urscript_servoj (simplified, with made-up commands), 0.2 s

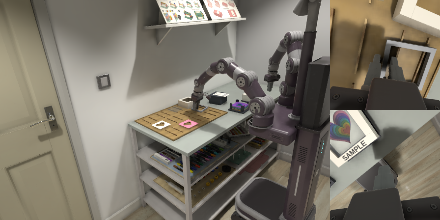R joints 43 -12 26 121 3 39 -16, 271 -372 914, 9 -5 -99, -48 -88 -1, 0. L joints -7 40 14 74 3 36 10, 600 118 836, 26 -6 -96, 7 -99 8, 19. Torso joints 581. Base. Camera -434 1260 1445, 72 -58 -37, -65 -75 -8
right: servoj([0.7438, -0.2052, 0.4535, 2.1118, 0.0485, 0.6806, -0.2783])
right: rq_move(255)
left: servoj([-0.1181, 0.6919, 0.2449, 1.2997, 0.0488, 0.6359, 0.1684])
left: rq_move(203)
set_torso([0.581])
set_base([0.000, 0.000, 0.0000])

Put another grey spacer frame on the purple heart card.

left: servoj([-0.1179, 0.6917, 0.2475, 1.3023, 0.0486, 0.6301, 0.1674])
